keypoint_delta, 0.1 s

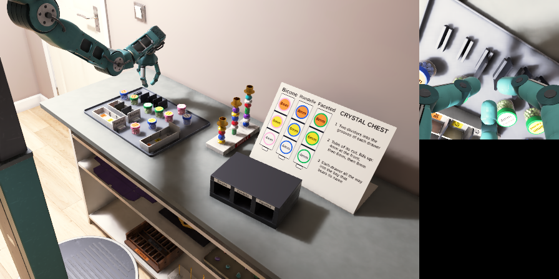R -251 776 1550, 0 100 0, 73 0 -68, 22, tips 0 -20 152, 17 10 152, -16 10 153. Base. Camera 1728, 2 57 82, 100 -3 0

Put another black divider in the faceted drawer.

R497502499503500498497500504t500500500i500500500m500500500 B500500500
